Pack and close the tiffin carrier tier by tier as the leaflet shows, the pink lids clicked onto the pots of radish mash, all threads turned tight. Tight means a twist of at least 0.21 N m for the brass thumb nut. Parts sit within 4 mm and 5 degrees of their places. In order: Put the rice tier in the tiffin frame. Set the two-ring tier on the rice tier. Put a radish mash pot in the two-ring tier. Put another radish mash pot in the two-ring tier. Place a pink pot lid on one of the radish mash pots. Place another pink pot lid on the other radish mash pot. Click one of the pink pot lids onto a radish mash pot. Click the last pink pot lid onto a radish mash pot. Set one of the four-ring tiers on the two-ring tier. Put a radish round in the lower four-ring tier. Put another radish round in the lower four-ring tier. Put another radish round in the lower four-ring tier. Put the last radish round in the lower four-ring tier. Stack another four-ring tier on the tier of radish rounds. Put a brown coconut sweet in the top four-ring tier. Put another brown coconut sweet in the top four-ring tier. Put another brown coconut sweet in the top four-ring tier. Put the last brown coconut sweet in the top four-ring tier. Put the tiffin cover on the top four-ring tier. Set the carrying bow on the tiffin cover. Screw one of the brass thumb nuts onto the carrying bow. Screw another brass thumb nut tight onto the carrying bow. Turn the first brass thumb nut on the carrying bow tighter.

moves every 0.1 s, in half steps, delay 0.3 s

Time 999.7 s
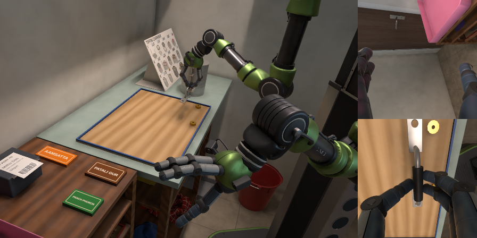C529 R527624560500600500597500476010t500487645i512515647m488513647e603596496 L508593342413534464531594513126t500575645i512426647m488426647e623596390

R512406597
R512414601
R513434611
R513454621
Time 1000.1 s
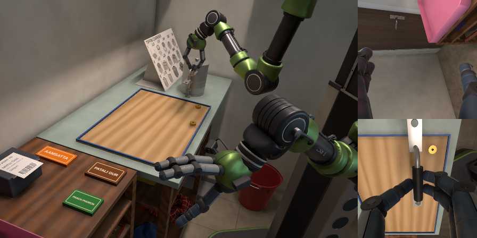C529 R528607576500600500597500476010t500487645i512515646m488513647e592594509 L508593342413534464531594513126t500575645i512426647m488426647e623596390

R514472629
R516482633
R516488633
R516490631
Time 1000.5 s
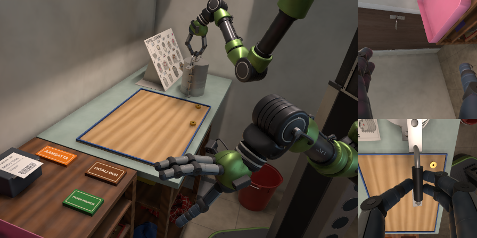C529 R530597595500600500597500476010t500487645i512515646m488513647e584589526 L508593342413534464531594513126t500575645i512426647m488426647e623596390

R515494621
R512498607
R511510578
R507518550
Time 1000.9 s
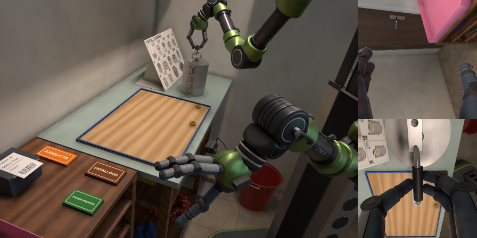C529 R532596618501600499597499476010t500487645i512515646m488513647e580582542 L508593342413534464531594513126t500575645i512426647m488426647e623596390

R505518524
hold
hold
hold
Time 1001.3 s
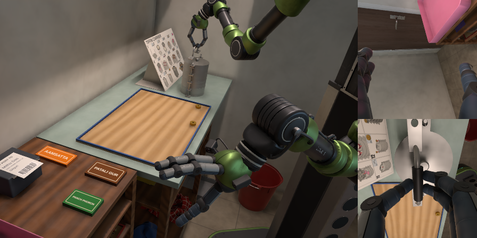C529 R533597630501600500597499476010t500487645i512515646m488513647e579575552 L508593342413534464531594513126t500575645i512426647m488426647e623596390

hold
hold
hold
R502496496
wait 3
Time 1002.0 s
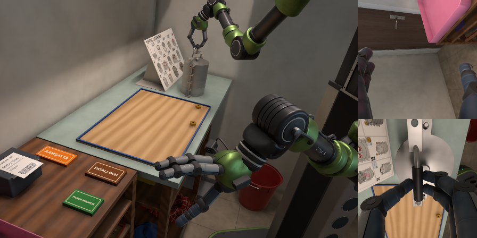C529 R534599631500600500597500476010t500487645i512515646m488513647e580575552 L508593342413534464531594513126t500575645i512426647m488426647e623596390

hold
R506496498t500519492m500481491
R510498497498500498500
R514498497498502498500
R514500497498502496500
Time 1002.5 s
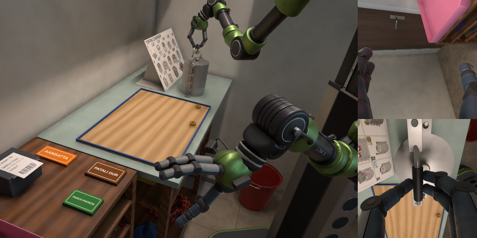C529 R534599631500600500597500476010t500487645i512515646m488513647e580575552 L508593342413534464531594513126t500575645i512426647m488426647e623596390

R516500497498504496500
R516502495496502496500
R514502495
R510506497498502498500
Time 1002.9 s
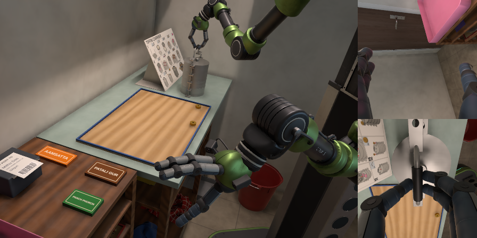C529 R535599631502600499597498475010t500486645i512514646m488513646e580575552 L508593342413534464531594513126t500575645i512426647m488426647e623596390

R508508498
R504510498
R504510498
R502510498
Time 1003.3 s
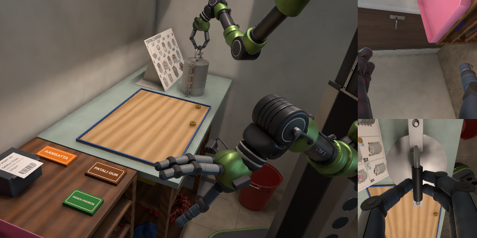C529 R537600631504600497597496474010t500486645i512514646m488513646e580575552 L508593342413534464531594513126t500575645i512426647m488426647e623596390

R502510498
R502510498
R502510498
R504510498
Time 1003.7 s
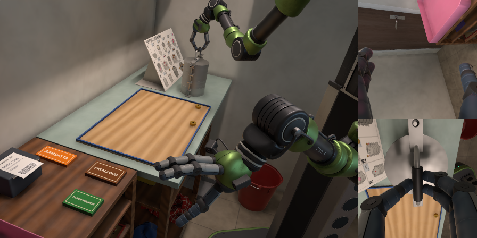C529 R537603631504600497596496474010t500486645i512514646m488513646e581576552 L508593342413534464531594513126t500575645i512426647m488426647e623596390

R504508500t500510496i500491497m500491496
Rt500501500i500499500m500499500
R502500498t500499500i500501500m500501500
R502498498t500498500i500503500m500503500
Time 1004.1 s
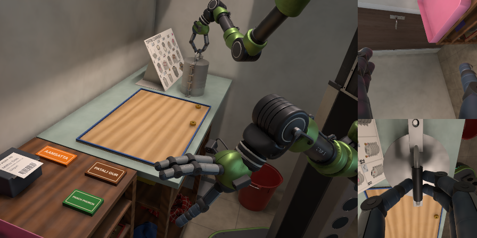C529 R537605630504600497596496474010t500486645i512514646m488513646e581576551 L508593342413534464531594513126t500575645i512426647m488426647e623596390

Rt500497499i500504499m500503499
Rt500492500i500507500m500507500
Rt500493500m500506500
Ri500503500
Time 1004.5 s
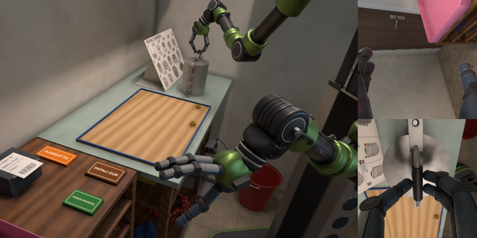C529 R537605631504600497596496474015t500484646i512517647m488515647e581577551 L508593342413534464531594513126t500575645i512426647m488426647e623596390

hold
Ri500499500
hold
hold
R502480498t500497500i500503500m500504500
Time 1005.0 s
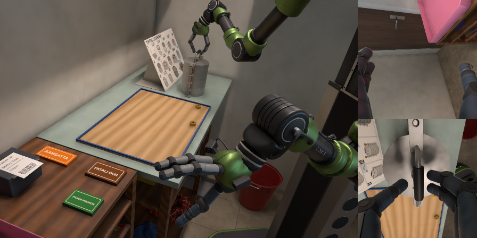C529 R537605631504600497596496474028t500477646i512522646m488522647e581577551 L508593342413534464531594513126t500575645i512426647m488426647e623596390

R504462494
R505450478i500503500m500503500
R507454455
R509480423500500502500
R512510399
R515544385500500502500
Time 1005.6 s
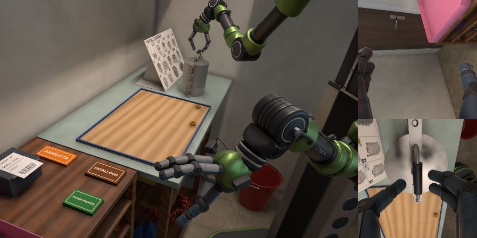C529 R537601630504600497596496474034t500474646i512525646m488525647e581576551 L508593342413534464531594513126t500575645i512426647m488426647e623596390

R515566383502500502500
R514586391
R514598399500498502500
R512608407500498502500
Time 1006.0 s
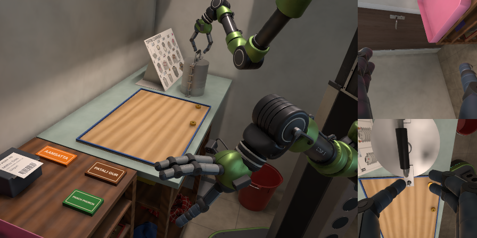C529 R539601615503600498596497474034t500474646i512525646m488526647e583584540 L508593342413534464531594513126t500575645i512426647m488426647e623596390

R513612411
R513614413
R511612413502500502500
R511610417
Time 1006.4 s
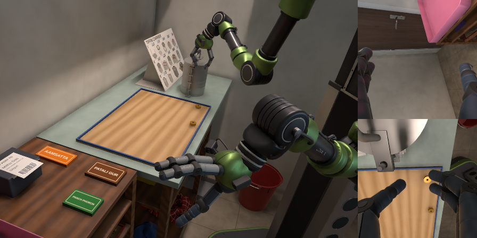C529 R540617598502600499597498474035t500474646i512525646m488526647e590592521 L508593342413534464531594513126t500575645i512426647m488426647e623596390

R509602423
R508582439500500502500
R507558455500500502500
R506532474
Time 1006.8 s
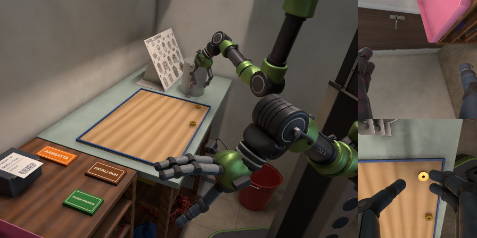C529 R542636583501600500597499475035t500474646i512525646m488526647e597595504 L508593342413534464531594513126t500575645i512426647m488426647e623596390

R503514488
hold
hold
R502500500
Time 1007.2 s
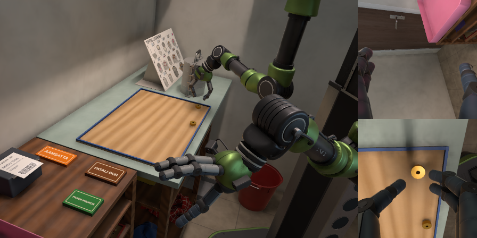C529 R543648575501600500597499475035t500474646i512525646m488526647e602596496 L508593342413534464531594513126t500575645i512426647m488426647e623596390

hold
hold
hold
R502500502
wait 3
R502514500
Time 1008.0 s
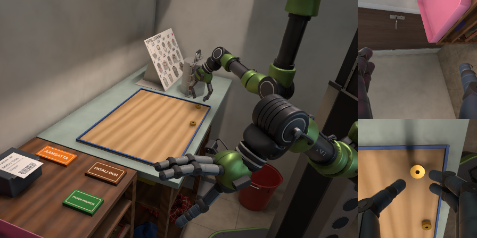C529 R543649574500600500597500475035t500474646i512525646m488526647e602596495 L508593342413534464531594513126t500575645i512426647m488426647e623596390

R504532500
R504550500
R504558500
R502550500
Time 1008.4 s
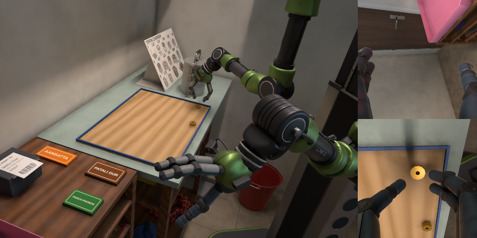C529 R543650575500600500597500475035t500474646i512525646m488526647e602596495 L508593342413534464531594513126t500575645i512426647m488426647e623596390

R502536500
hold
R502508498
hold
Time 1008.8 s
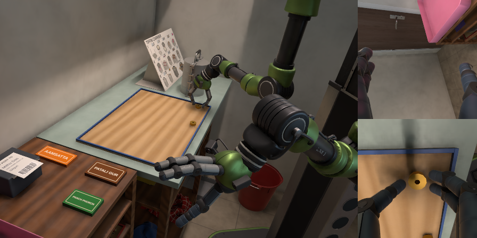C529 R543659575501600500597499475035t500474646i512525646m488526647e602596496 L508593342413534464531594513126t500575645i512426647m488426647e623596390

Rt500505500i500496500m500495500
Rt500508500i500492500m500492500
Rt500504499i500497500m500497499
Rt500508497i500494498m500494498
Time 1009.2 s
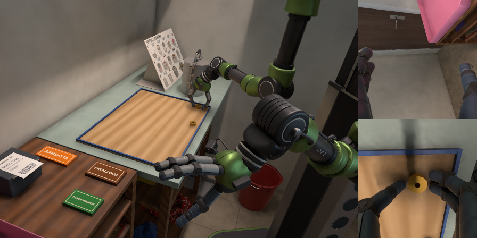C529 R543661575500600500597500475034t500474646i512525646m488525647e602596496 L508593342413534464531594513126t500575645i512426647m488426647e623596390

Rt500511496i500492498m500491497
Ri500492498
hold
hold
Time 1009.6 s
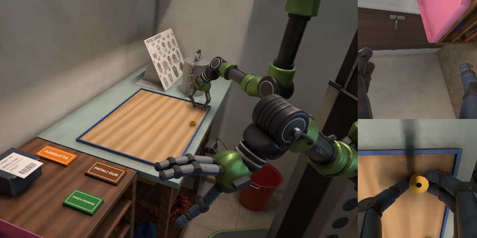C529 R543661575500600500597500475022t500480644i512520646m488520646e602596496 L508593342413534464531594513126t500575645i512426647m488426647e623596390

R502480502
R500458506500498500500
R495430520500490500500
R488406537500482500500
R481390553500474502500
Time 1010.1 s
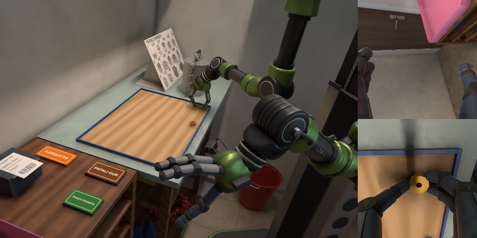C529 R543660575500600500597500475021t500481644i512519646m488520646e602596496 L508593342413534464531594513126t500575645i512426647m488426647e623596390

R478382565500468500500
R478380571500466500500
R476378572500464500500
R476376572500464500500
